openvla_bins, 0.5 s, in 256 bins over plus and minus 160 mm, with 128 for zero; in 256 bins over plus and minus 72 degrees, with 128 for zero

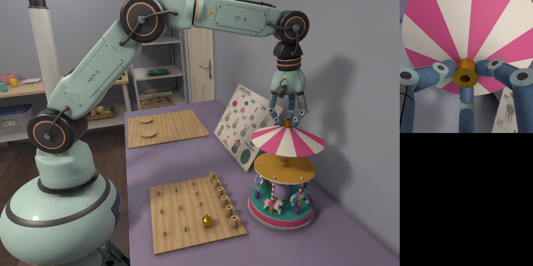R 254 -38 738, 14 88 45, -51 -32 80, 25, tips 0 -22 146, 17 10 146, -17 11 146. Base. Camera 616, -5 -90 -42

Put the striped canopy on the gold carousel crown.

129 149 139 128 127 126 18 128 128 128 128 128 128 128 128 128 128 128 128
